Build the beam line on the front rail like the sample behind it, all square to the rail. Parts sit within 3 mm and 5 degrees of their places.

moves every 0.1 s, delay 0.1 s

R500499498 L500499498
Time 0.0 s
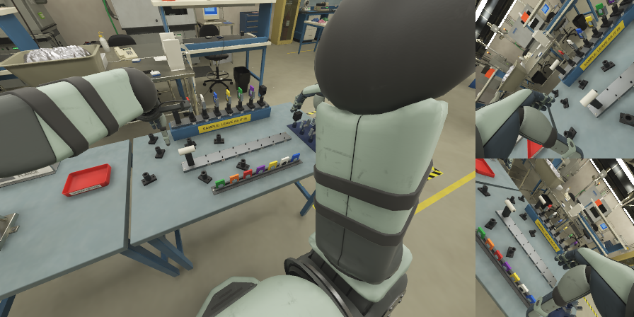C547 R551564352500600500452500588081t513490603i518589604m503590605r489590602e528507283 L444579350500600499548499412081t513510603i518411604m503411605r489410602e448519257 E472547

B503500497
B510499489
B520497478
B529495468
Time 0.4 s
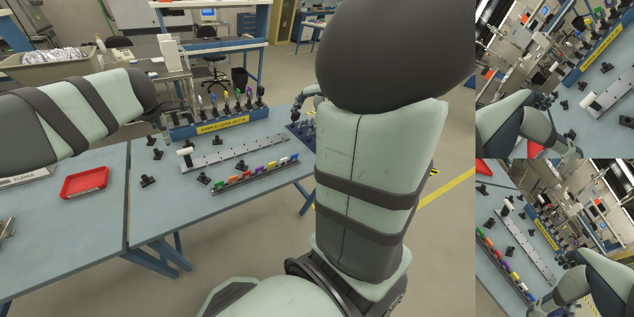C547 R551563353500600501453499588081t513490603i518589604m503590605r489590602e528507285 L444578350500600500548500412081t513510603i518411604m503411605r489410602e448519259 E472547

B538493459
B544492452
B549491446
B552490443
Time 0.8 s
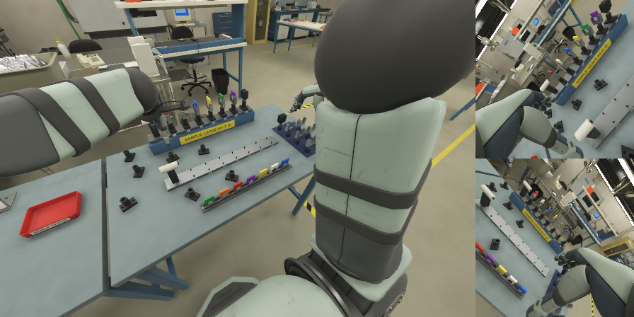C547 R551564353500600500453500588081t513490603i518589604m503590605r489590602e528507283 L444579350500600499548499412081t513510603i518411604m503411605r489410602e449519258 E472547

B553490441
B551490443
B548491446
B543492453
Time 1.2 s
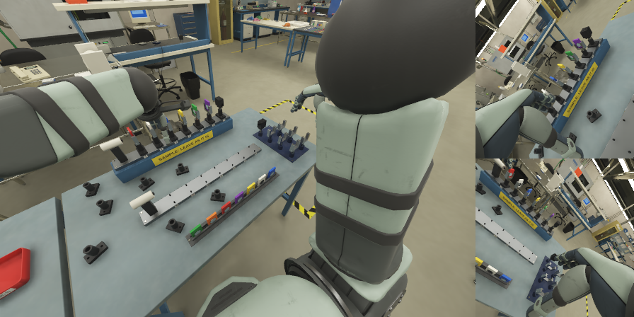C548 R551564352500600500452500588081t513490603i518589604m503590605r489590602e529507282 L444579349500600499548499412081t513510603i518411604m503411605r489410602e449519256 E472547

R500498496 B537494459
B529495468
B519497479
B509499490
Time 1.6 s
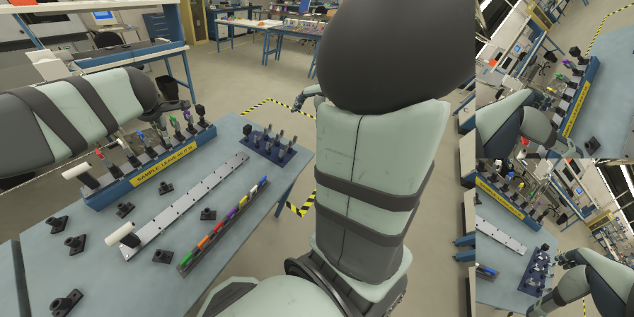C548 R551564351500600500452500588081t513490603i518589604m503590605r489590602e528507281 L444579349500600499548499412081t513510603i518411604m503411605r489410602e449518255 E472547

hold
hold
hold
hold
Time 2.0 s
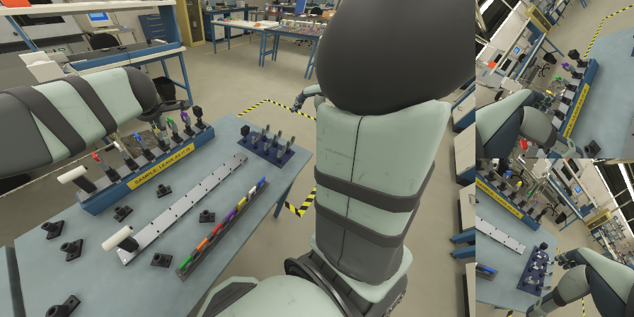C547 R551563352500600501452499588081t513490603i518589604m503590605r489590602e528507283 L444578349500600499548499412081t513510603i518411604m503411605r489410602e448519258 E472547

L499502502
hold
hold
hold
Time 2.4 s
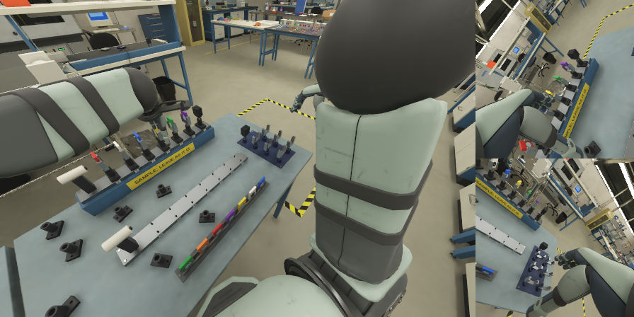C547 R551564352500600500453500588081t513490603i518589604m503590605r489590602e528507282 L444579350500600499548499412081t513510603i518411604m503411605r489410602e449519257 E472547

L500499497 E504501
E523503
E553507
L499500499 E588511
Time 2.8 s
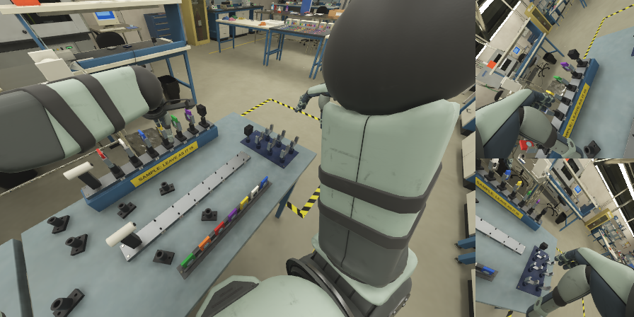C548 R561563348500600500460500592081t513490603i518589604m503590605r489590602e532507280 L454579354500600499540499408081t513510603i518411604m503411605r489410602e451519262 E476548

E615515
R499499498 E629517
E626517
E606514
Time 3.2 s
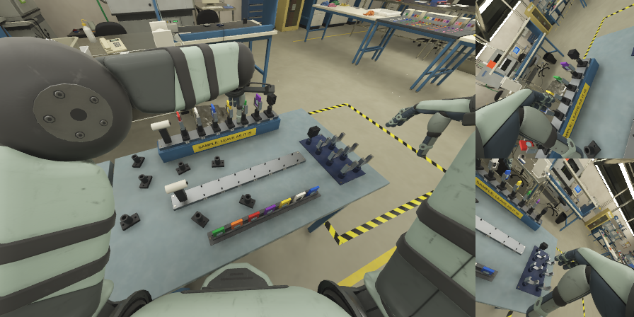C552 R610562305500600500510500600081t513490603i518589604m503590605r489590602e553505260 L520578363500600499490499400081t513510603i518411604m503411605r489410602e472518283 E506552

E572510
hold
hold
hold
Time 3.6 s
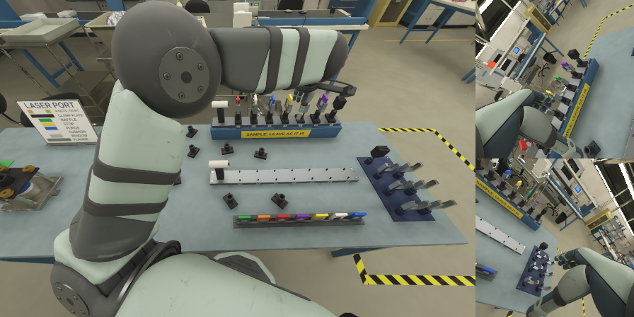C554 R625562277500600500534500594081t513490603i518589604m503590605r489590602e558505247 L552577355499600499466499406081t513510603i518411604m503411605r489410602e486517289 E520554

hold
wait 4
Ri501500500r500491501
Rm501500500r500464495
Ri502500500m502500500r502446473
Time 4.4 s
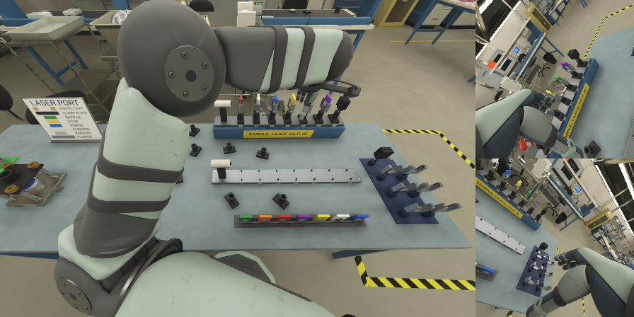C554 R625562276500600500534500594081t513490603i518589604m503590605r489577603e558505247 L552577354499600499466499406081t513510603i518411604m503411605r489410602e486517289 E520554

Rr502456456
Rr502479460
hold
hold
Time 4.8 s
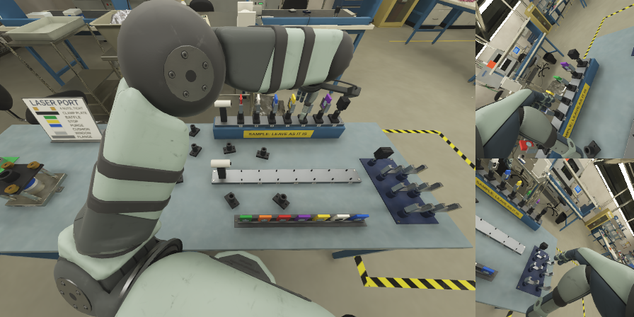C554 R625562276500600500534500594081t513489603i520589604m505590605r491534558e558505247 L552577354499600499466499406081t513510603i518411604m503411605r489410602e486517289 E520554

R497500500i500499501r500500497 L497499500
R491506502500497500500t500503501i500495501m500496500e496499499 L489499503
R482512506500494500500t500505501m500495500e492499498 L478498507
R471520510500490500500e488501504 L465496511
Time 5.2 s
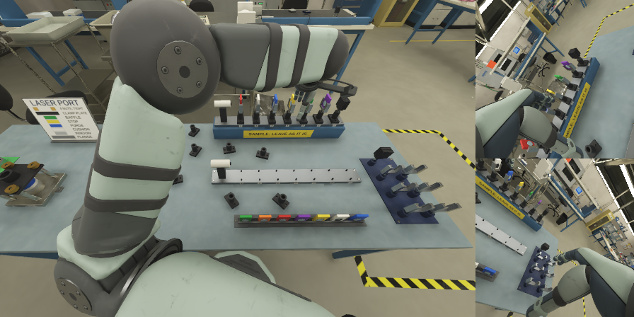C554 R622564278500600500530500595081t513492604i520583606m505587605r491534556e555504246 L548577356499600499466499406081t513510603i518411604m503411605r489410602e482516290 E520554

R462526513500487500500t500511502i500497500m500494500r500500499e486504510 L455495515
R458530514500485500500t500501500i500505498m500499500r501500500e485503506 L450495517
R458531515500485500500t500499500i501505498e486504506 L449496517
R460531514500485500500i501506498e488505510 L450495516
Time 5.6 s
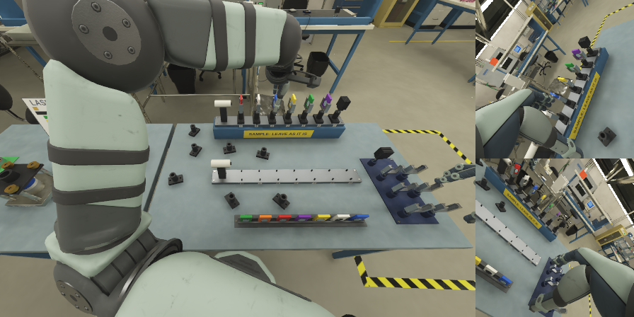C554 R606577284500600500510500600073t513497605i519581607m505583605r492534555e550506249 L529575363500600499466499406081t513510603i518411604m503411605r489410602e468511293 E520554

R460531514500485500500e490504507 L450496516
R459531514500485500500t500499500r499500500e492504506 L450496517
R459531514500485500500e494503505 L450496517
R460531514500485500500e499502504 L450495517
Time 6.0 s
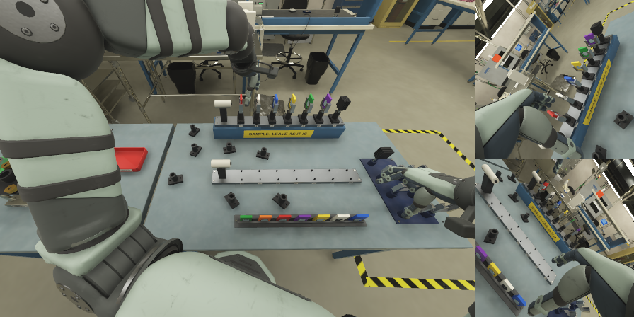C554 R589591290500600500487500599076t513494605i520581607m505584605r492533555e545507252 L508573371500600499466499406081t513510603i518411604m503411605r489410602e453510294 E520554

R460531514501485500500e501503505 L450496517
R460531513501485500500e505503505 L451496516
R460532513500485500500e511502505 L451497516501500500500
R461532514500485500500e516502507 L451497517
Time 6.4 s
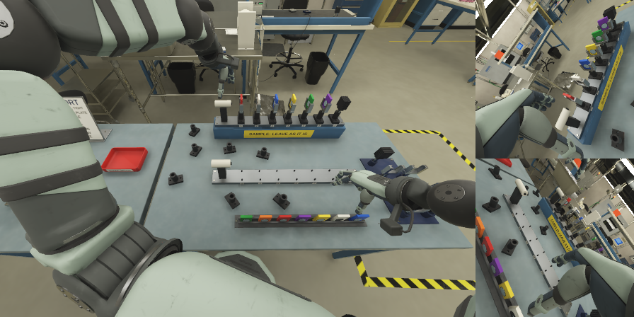C554 R572605296500600500465500594076t513494605i520581607m505584605r491533555e547508253 L486572378500600500466500406081t513510603i518411604m503411605r489410602e441512294 E520554

R460532514500485501500e519505511 L453499516
R460532514500485501500e519509515 L462502512
R462532514500485500500e516513521 L474503508
R463532513500485500500e513518525 L487502504
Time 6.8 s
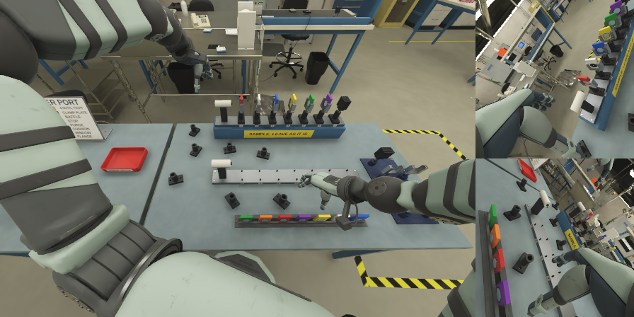C554 R555619303500600500446501584076t513494605i520581607m505584605r491533555e555511259 L470573384500600500466500406081t513510603i518411604m503411605r489410602e433514295 E520554

R464532512500486500500e513521526
R472527509501488500500e508520523
R481520506501491500500 L501499498
R491511502
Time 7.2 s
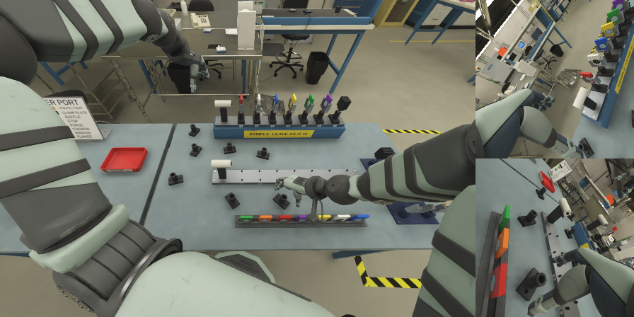C554 R542630308500600500432500573076t513494605i520581607m505584605r491533555e557519269 L469573385500600500466500406081t513510603i518411604m503411605r489410602e433515295 E520554

hold
hold
hold
hold
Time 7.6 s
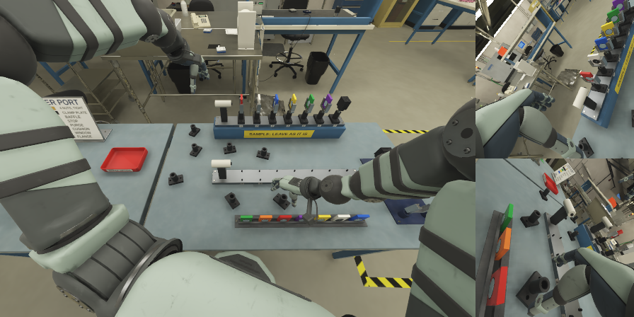C554 R542631308500600500431500572076t513494605i520582607m505584605r491533555e557520270 L469573385500600500466500406081t513510603i518411604m503411605r489410602e433515295 E520554

hold
R500500499
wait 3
R501499498 L501498497
L501498496
R501499498 L501498497
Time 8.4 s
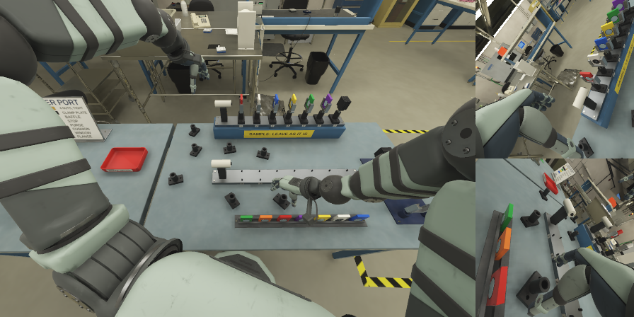C554 R541631308500600500431500572077t513494605i520582607m505584605r491533555e557520270 L469573384500600500466500406081t513510603i518411604m503411605r489410602e433514295 E520554

hold
hold
R504508499500499501500
R506518500t500501500i500504499m500498500
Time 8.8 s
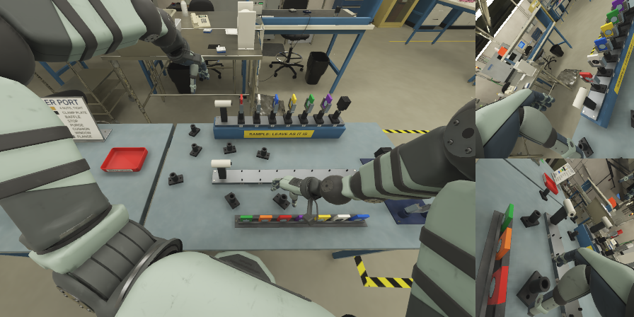C554 R542633308500600500431500572077t513494605i520582606m505584605r491533555e559521271 L469573384500600500466500406081t513510603i518411604m503411605r489410602e433514295 E520554

R505525500t500504500i500500499m500495500
R503525499t500504500i500500499
R501520498t500504500i500498499m500496500
R500513498t500504500i500496500m500496500
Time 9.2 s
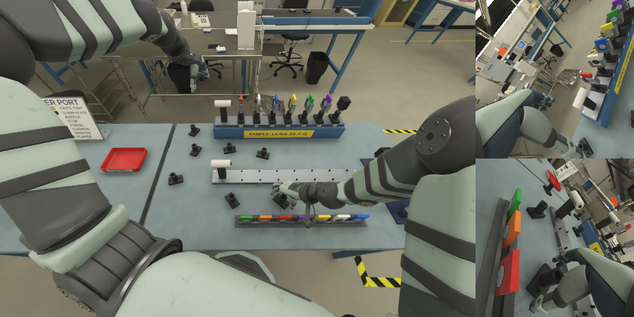C554 R543643308499600500430500572070t513498605i520582605m505579605r491533555e562530277 L469573384500600500466500406081t513510603i518411604m503411605r489410602e433514295 E520554

R500506499t500504500i500496500m500495500
R500502499i500495500m500495500
Rt500503500i500496500
Rt500503500i500496500
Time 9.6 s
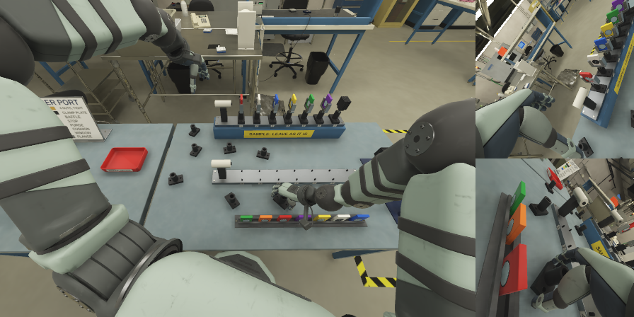C554 R543645308500600500430500572060t513503605i520576605m505574605r491533555e563531278 L469573384500600500466500406081t513510603i518411604m503411605r489410602e433514295 E520554

Rt500501500i500499500
Rt500506500i500498500m500496500r500500499
Rt500510500i500496500m500494499r500500497
Rt500510500m500494499
R501498499t500511499i500495500m500492499
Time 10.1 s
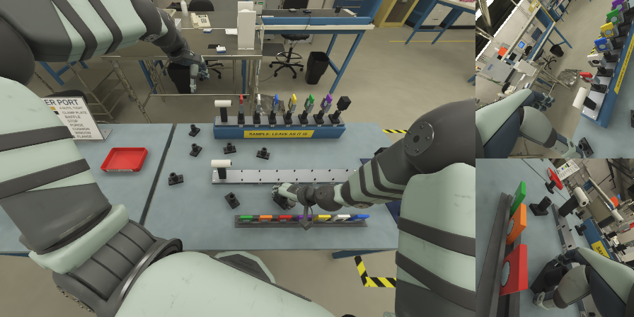C554 R543645308500600500430500572055t513506605i520573605m505573605r491534553e563531278 L469573384500600500466500406081t513510603i518411604m503411605r489410602e433514295 E520554

R503492500500501500500r500500498
R507485501500503500500i500495500r500500498
R521483507500507500500r500500498
R536483513500512500500r500500498
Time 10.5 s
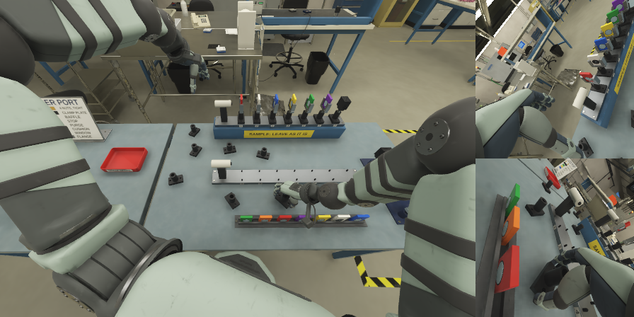C554 R545641309500600500433500574054t513506604i520573605m505572605r491534551e563529276 L469573384500600500466500406081t513510603i518411604m503411605r489410602e433514295 E520554

R547486517500514500500
R553489519500515500500i499496500r500501498
R554491519500515500500
R553493519500515500500
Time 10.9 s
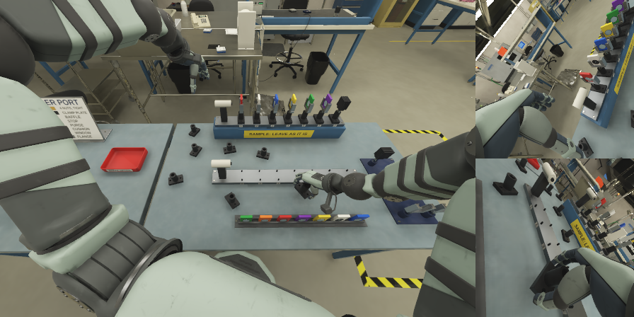C554 R568635318499600500452500588054t513506604i520573605m505572605r491534549e573526271 L469573384500600500466500406081t513510603i518411604m503411605r489410602e432514295 E520554

R552494519500515499500r500501499
R552494519500515499500
R553494519501516500500
R553496519501516500500r500501499
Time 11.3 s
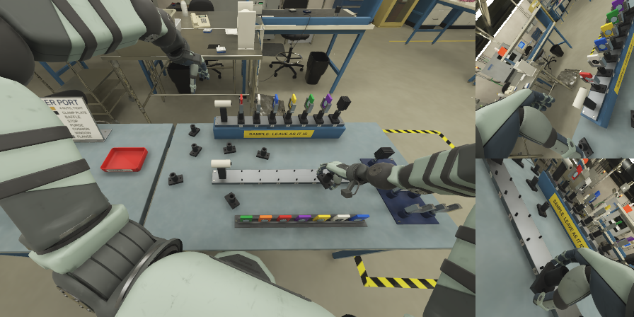C554 R591632327499600500473500596054t513506604i520573605m505572605r491535548e582529269 L469573384500600500466500406081t513510603i518411604m503411605r489410602e433514295 E520554

R553497519500515499500
R551498519500514499500
R541501515500512500500
R529504510500509500500
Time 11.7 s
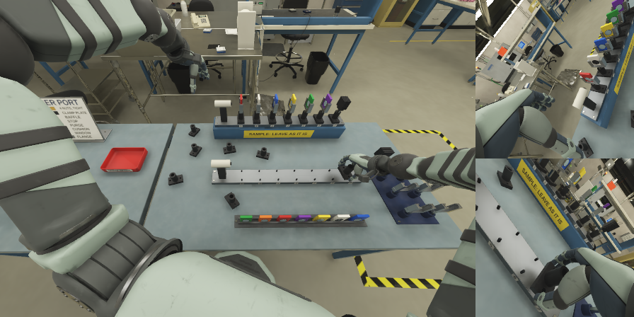C554 R610632334499600500492500600054t513506604i520573605m505572605r491536547e587533270 L469573384500600500466500406081t513510603i518411604m503411605r489410602e432514295 E520554

R515505505
R504506501501502499500
R499505499
R499503499
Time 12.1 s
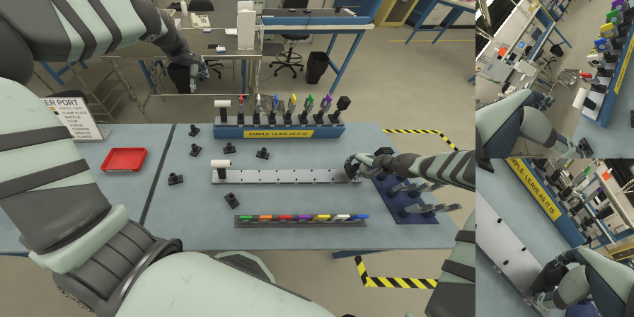C554 R616635336500600500498500600054t513506604i520573605m505572605r491536547e591538271 L469573384500600500466500406081t513510603i518411604m503411605r489410602e432514295 E520554

R499501499
R499501499
hold
hold
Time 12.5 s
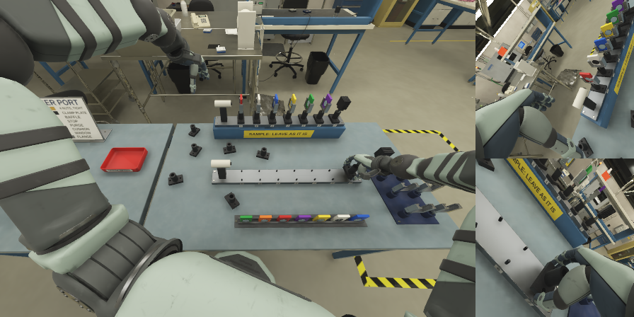C554 R616636336500600500498500600054t513506604i520573605m505572605r491536547e591539271 L469573384500600500466500406081t513510603i518411604m503411605r489410602e432514295 E520554

hold
hold
hold
R499498499
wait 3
R503502500499499500500
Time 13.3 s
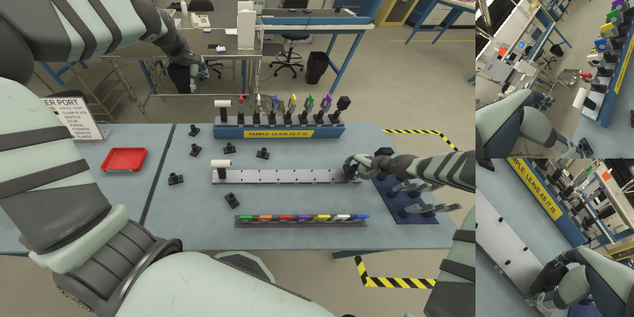C554 R616636336500600500498500600054t513506604i520573605m505572605r491536547e591539271 L469573384500600500466500406081t513510603i518411604m503411605r489410602e432514295 E520554

R506505500
R505507500
R501508499
hold
